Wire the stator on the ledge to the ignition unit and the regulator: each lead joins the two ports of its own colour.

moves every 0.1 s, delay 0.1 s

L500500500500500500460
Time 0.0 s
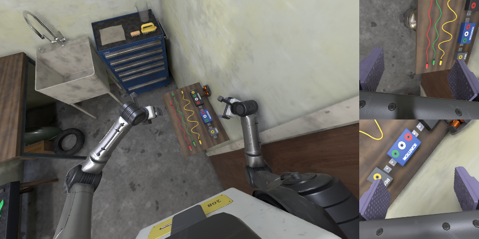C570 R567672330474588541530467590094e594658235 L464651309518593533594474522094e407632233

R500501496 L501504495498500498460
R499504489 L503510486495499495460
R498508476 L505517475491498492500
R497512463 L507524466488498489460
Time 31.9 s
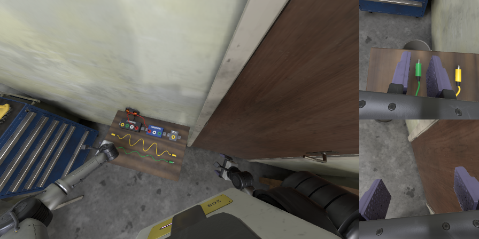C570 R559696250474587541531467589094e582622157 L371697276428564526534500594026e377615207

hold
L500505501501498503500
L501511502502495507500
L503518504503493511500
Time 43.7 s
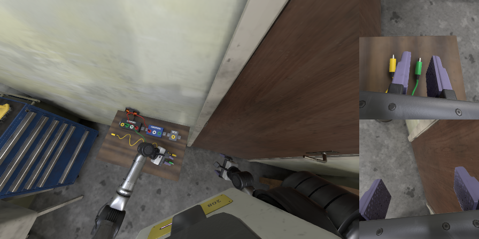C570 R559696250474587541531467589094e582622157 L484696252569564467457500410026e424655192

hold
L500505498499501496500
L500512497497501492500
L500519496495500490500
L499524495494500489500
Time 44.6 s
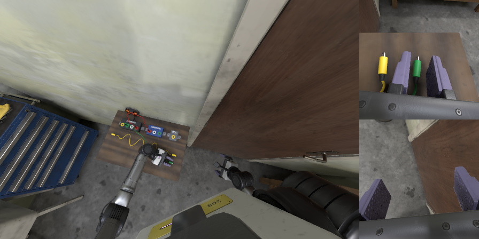C570 R559696250474587541531467589094e582622157 L484708250578550462456500410026e428656194

hold
hold
L500502500500500501474
hold
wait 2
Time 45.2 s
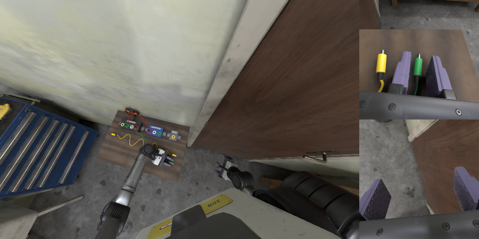C570 R559696250474587541531467589094e582622157 L484710250578550462456500410025e429656195

hold
hold
hold
hold
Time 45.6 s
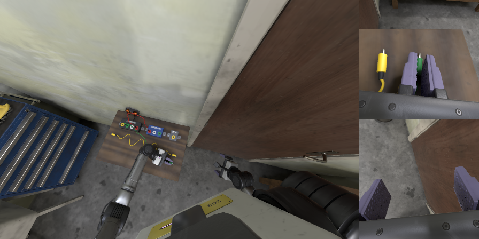C570 R559696250474587541531467589094e582622157 L484710250578550462456500410011e429656195

L500501499
L500496499502502501500
L499489499505503503500
L499479500508506504500
L498474501511508505500
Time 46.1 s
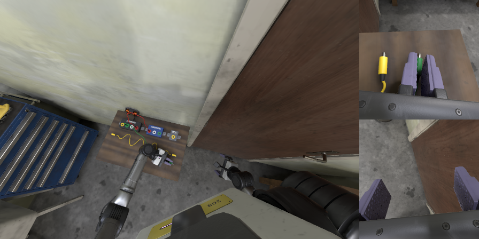C570 R559696250474587541531467589094e582622157 L484705250574555462452504413011e426655193

L497475504513509506500
L495480506513509506500
L493488510514510506500
L491494514515511507500
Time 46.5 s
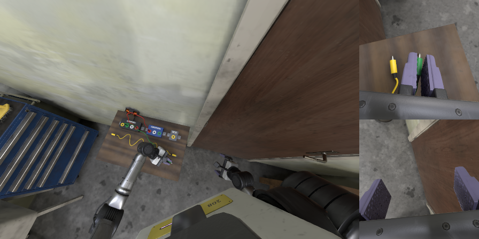C570 R559696250474587541531467589094e582622157 L482697252565567464441514420011e422654193

L489497517515511507500
L489498517515511507500
L490498517516510507500
L490497517516510508500
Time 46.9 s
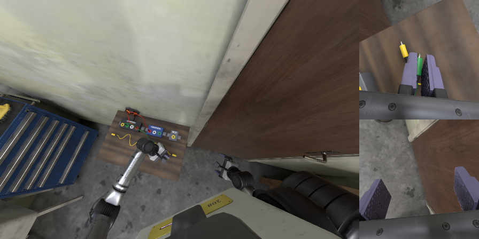C570 R559696250474587541531467589094e582622157 L477696260551581472426525437011e417651199

L489497517516510508500
L489497517515511507500
L489497517515511507500
L490497518516511507500
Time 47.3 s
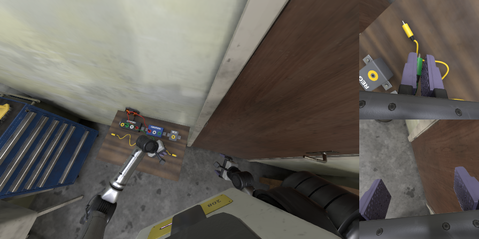C570 R559696250474587541531467589094e582622157 L473695267538591485415528455011e414649203

L490497518516511507500
L490497517515510507500
L489496518515510508500
L490496518515511508500
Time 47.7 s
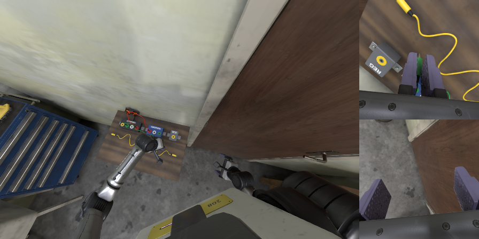C570 R559696250474587541531467589094e582622157 L469693274527596501407527475011e410647206

L490496518516511507500
L490496518516511507500
L490496518516511507500
L491495519515510507500
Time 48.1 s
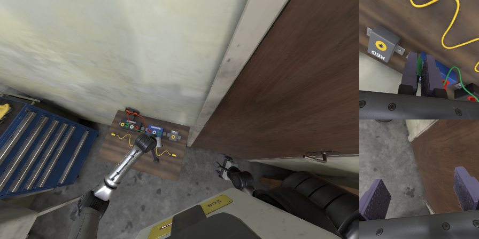C570 R559696250474587541531467589094e582622157 L465692281520597517402521494011e408645207

L491496518515510507500
L492498518515510507500
L495504520515511507500
L499510521515510507500
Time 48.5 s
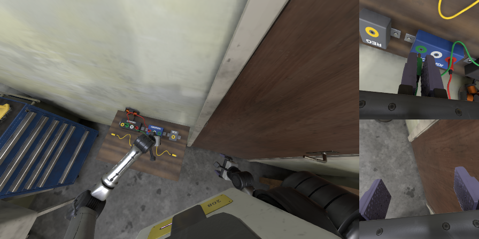C570 R559696250474587541531467589094e582622157 L461691290514592537401509515011e405643208

L502515519512508505500
L502516513509505504500
L501513508505503502500
L501509502
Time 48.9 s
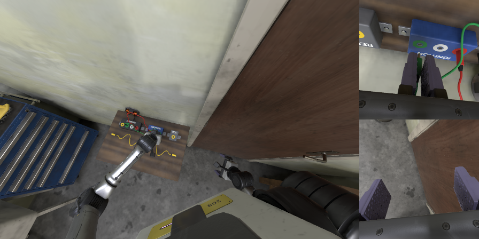C570 R559696250474587541531467589094e582622157 L462697296512587549403500524011e407644209

L500504500
hold
hold
hold
L500503500
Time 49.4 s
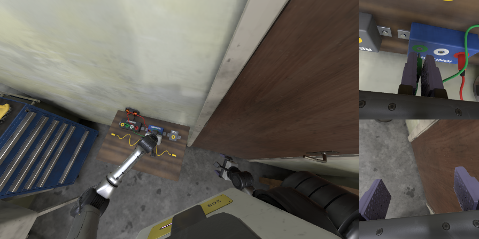C570 R559696250474587541531467589094e582622157 L462698296512587549403500524011e408644209

L500507500
L500508500
L500506500
L499506499e499499502
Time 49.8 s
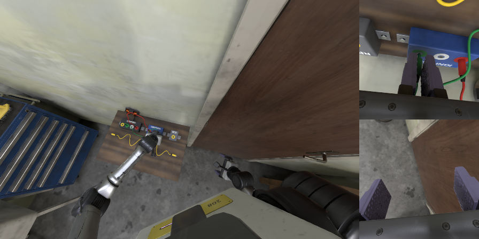C570 R559696250474587541531467589094e582622157 L462701296512586549403500524011e409645209

L499507498
L499509497
L499511497
L499512496
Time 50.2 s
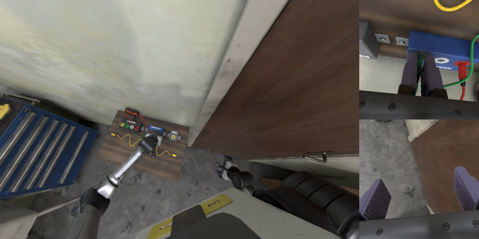C570 R559696250474587541531467589094e582622157 L462703296513586550403500524011e409645209

L499511495
L498512495
hold
hold
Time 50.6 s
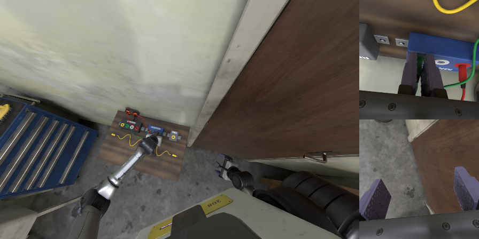C570 R559696250474587541531467589094e582622157 L462703296513585551403500524011e409645208

L499507496
L500503498
L500501500
L500499501
L500498501
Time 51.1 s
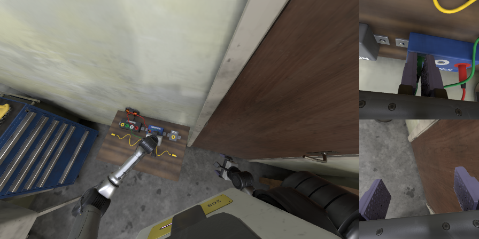C570 R559696250474587541531467589094e582622157 L462703296512586549403500524011e409645209

hold
hold
L500498501500500500515
hold
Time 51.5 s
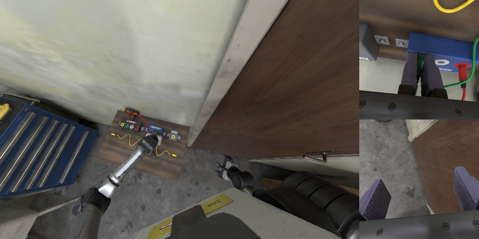C570 R559696250474588541531467589094e582622157 L462703296512587548403500524011e409645210

hold
hold
hold
hold
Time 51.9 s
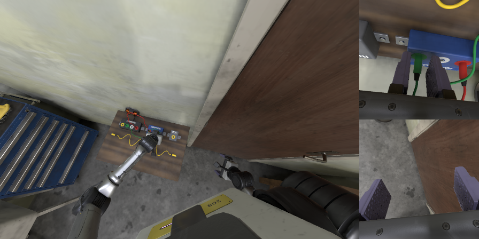C570 R559696250474587541531467589094e582622157 L462702296512587548403500524026e409645210

L500499498
L499496496
L497490490499499500500
L495483482497498499500
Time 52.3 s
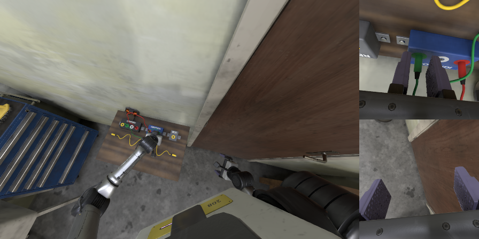C570 R559696250474587541531467589094e582622157 L462700294512587548403500524026e407644208

L495477475495495497500
L494476470491491495500
L498480471488489493500
L503487478487488493500
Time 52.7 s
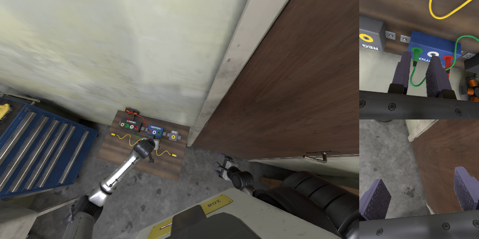C570 R559696250474587541531467589094e582622157 L460692284512590541401507514026e403643203

L508494485487488493500
L512499490486488492500
L513501492486488492500
L514501492486487492500e511506506
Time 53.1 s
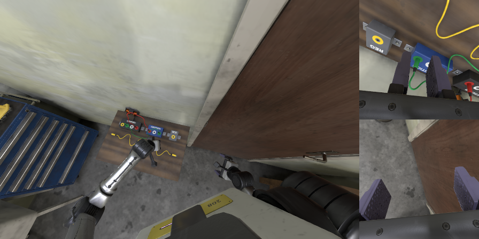C570 R559696250474587541531467589094e582622157 L464689278518596523402520492026e406645202

L514501492487487493500
L513501493487487493500
L513501492486488493500
L514501492486488492500
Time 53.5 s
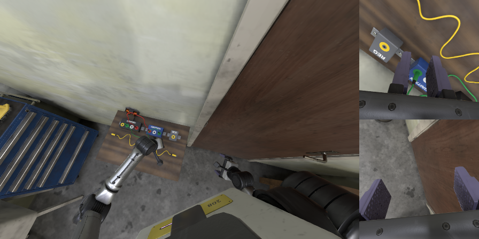C570 R559696250474587541531467589094e582622157 L469690274525597508408526470026e411648204

L514501493487488492500
L514501493487488493500
L514500492486488493500
L514500492486487493500
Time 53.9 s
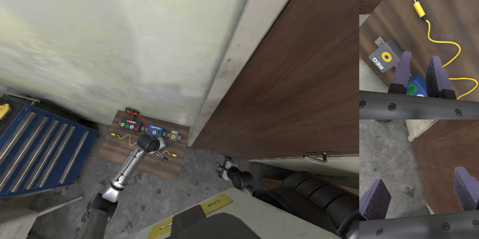C570 R559696250474587541531467589094e582622157 L475690272533594496417528452026e415650204

L514500493487487492500
L514500493487488492500
L514500493487488493500
L514500493486488493500
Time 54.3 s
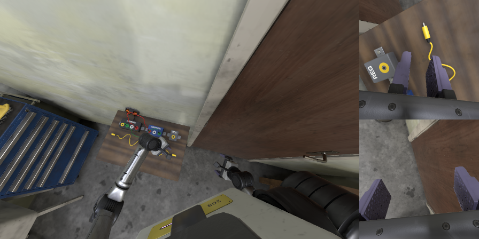C570 R559696250474587541531467589094e582622157 L481690268547587484432524430026e423653203

L514499493486488492500
L514499493487487492500
L513501494487487493500
L512504495487488493500
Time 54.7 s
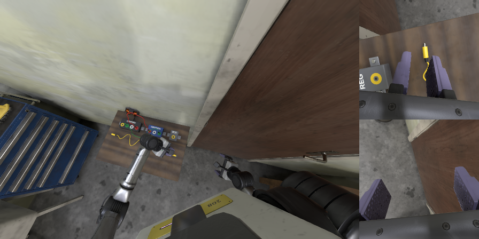C570 R559696250474587541531467589094e582622157 L487690265559577478449515415026e429655200

L509509497487488493500
L505513498487488493500
L502515498489490494500
L501512500493493496500
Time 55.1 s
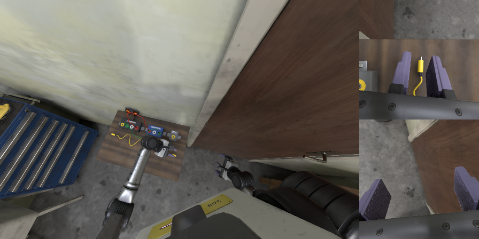C570 R559696250474587541531467589094e582622157 L489694264570567475465503407026e434657198

L501507501496496497500
L500503500498498499500
hold
hold
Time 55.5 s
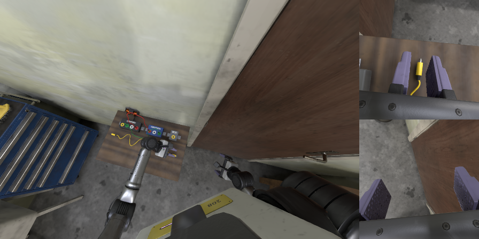C570 R559696250474587541531467589094e582622157 L490696264573564475468500405026e435657197

hold
L500505499499500496500
L500512497498500492500
L499519495496500489500
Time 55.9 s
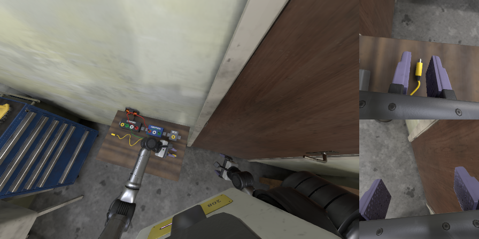C570 R559696250474587541531467589094e582622157 L490699264576560475468500405026e435657197

L499523494496500489500
L499523496498500492500
L500521497
L499514499
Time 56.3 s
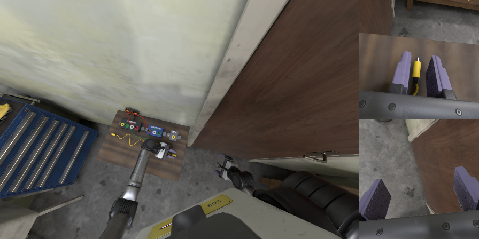C570 R559696250474587541531467589094e582622157 L489707262582550472468500405026e437657198

L499508500
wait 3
L500502501500500501474
hold
hold
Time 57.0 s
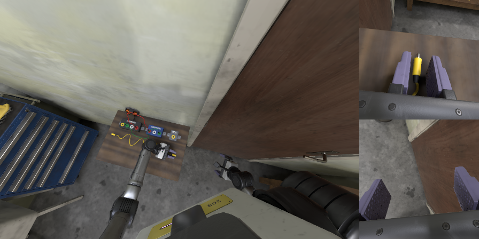C570 R559696250474587541531467589094e582622157 L489709262582549472468500405025e438657200

L500502500
hold
hold
hold
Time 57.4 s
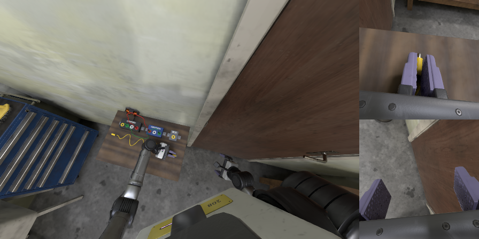C570 R559696250474587541531467589094e582622157 L489709262582550472468500405010e438657200

hold
L500499499501501501500
L500494499503502502500
L500485499506505503500
L499476500509507505500
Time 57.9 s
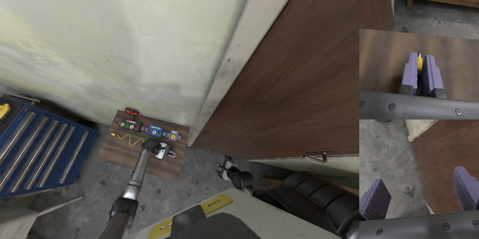C570 R559696250474587541531467589094e582622157 L489708262581552472466502406010e437657198

L498474501511508506500
L499476502512509507500
L499483503512510507500
L499490506513511507500
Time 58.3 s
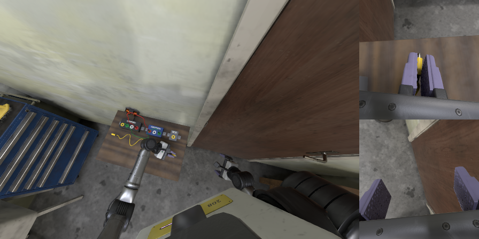C570 R559696250474587541531467589094e582622157 L489698262572564472454513412010e432656198

L498496507513511507500
L498498508514511508500
L498498509514511508500
L498498508514511508500
